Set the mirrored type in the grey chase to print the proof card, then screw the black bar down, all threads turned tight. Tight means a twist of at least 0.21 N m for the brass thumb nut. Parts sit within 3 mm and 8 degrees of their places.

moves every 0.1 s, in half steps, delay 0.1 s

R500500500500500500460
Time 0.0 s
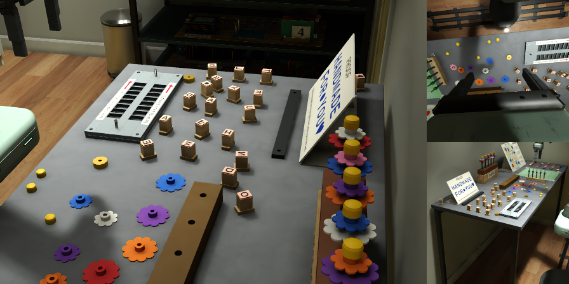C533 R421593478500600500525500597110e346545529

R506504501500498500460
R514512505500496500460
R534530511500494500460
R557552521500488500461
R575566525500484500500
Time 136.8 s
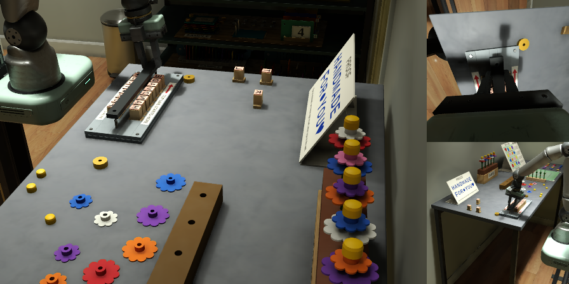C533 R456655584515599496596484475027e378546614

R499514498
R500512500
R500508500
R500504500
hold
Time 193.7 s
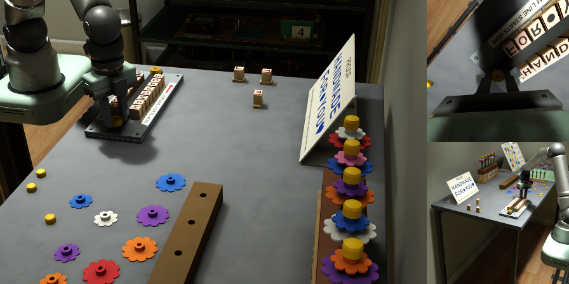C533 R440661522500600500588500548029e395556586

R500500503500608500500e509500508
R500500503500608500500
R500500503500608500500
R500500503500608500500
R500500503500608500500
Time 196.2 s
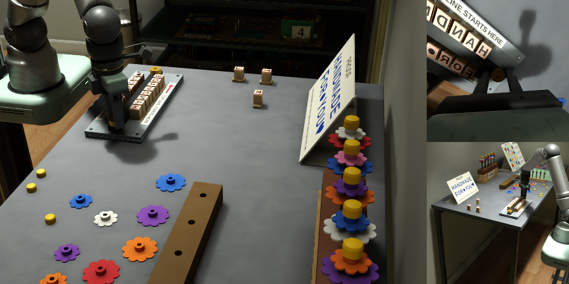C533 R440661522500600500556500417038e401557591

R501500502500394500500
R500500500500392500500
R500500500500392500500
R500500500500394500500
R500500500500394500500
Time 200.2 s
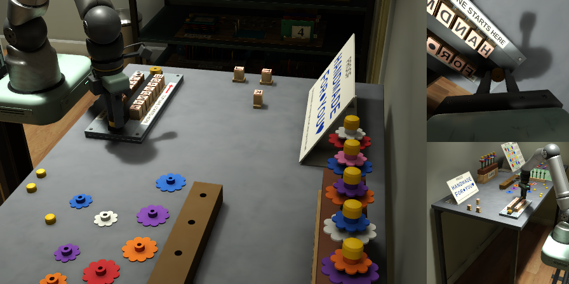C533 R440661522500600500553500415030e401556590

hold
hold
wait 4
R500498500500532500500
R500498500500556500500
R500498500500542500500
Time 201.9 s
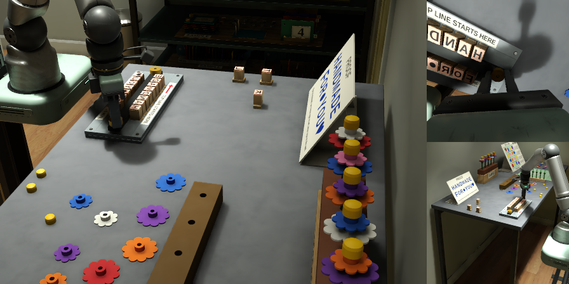C533 R440661522500600500525500403028e402557591

R500498500500540500500
hold
hold
R500498500500506500510
hold
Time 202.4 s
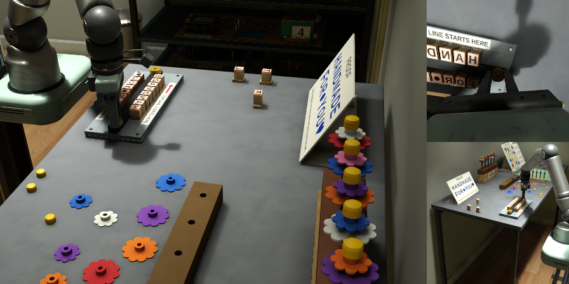C533 R440661522500600500504500400028e403557592

hold
hold
R500498500
R500486500
R500470500500500500522
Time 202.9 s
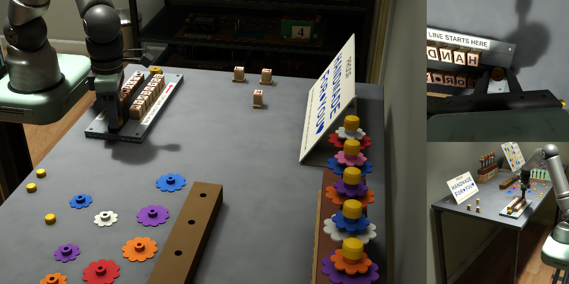C533 R440659522500600500501500400038e403557592

R500458500
R500448500
R500432500
R500420500
R500438500
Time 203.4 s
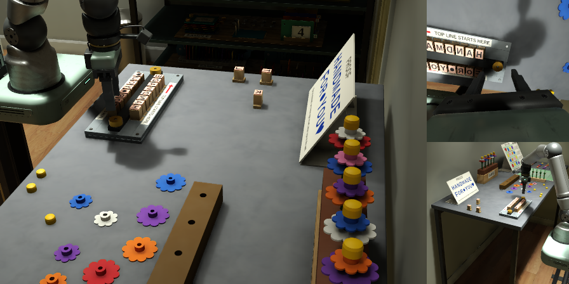C533 R440643522500600500501500400060e398553596

R500466500
R500488500
hold
R500500500
hold
hold
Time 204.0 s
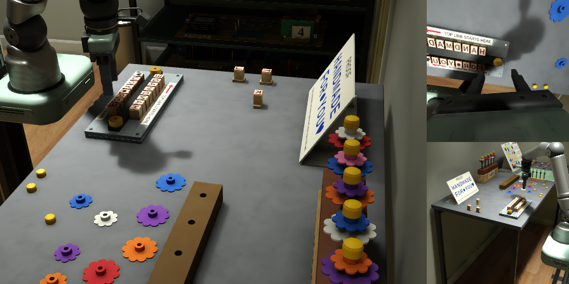C533 R440638522500600500501500400060e396553597

hold
R500502500
hold
R500502500
hold
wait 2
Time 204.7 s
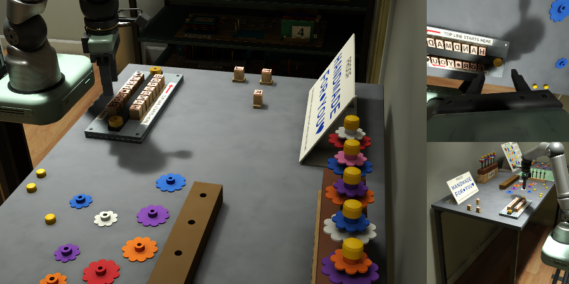C533 R440638522500600500501500400060e396553597

hold
hold
hold
hold
hold
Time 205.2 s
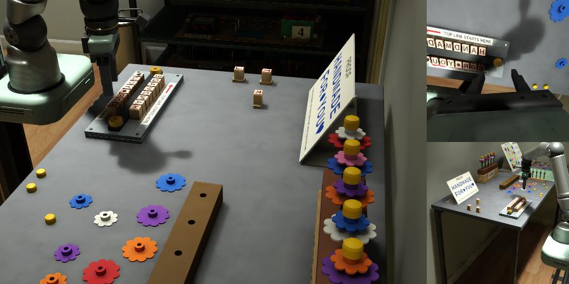C533 R440638522500600500501500400060e396553597

done
